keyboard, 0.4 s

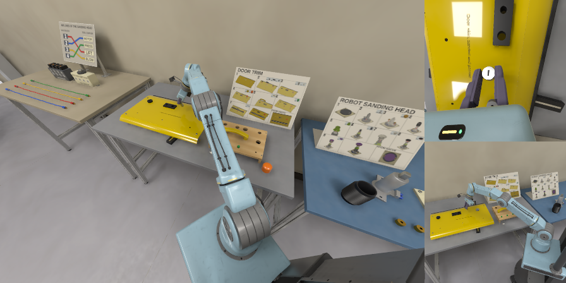R -200 469 791, -50 86 5, 13 1 99, 22. Head -30 47. Camera 595, 0 73 68, 100 0 0

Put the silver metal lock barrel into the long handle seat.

> a32 r1 w22 i3 e3 j16 x11
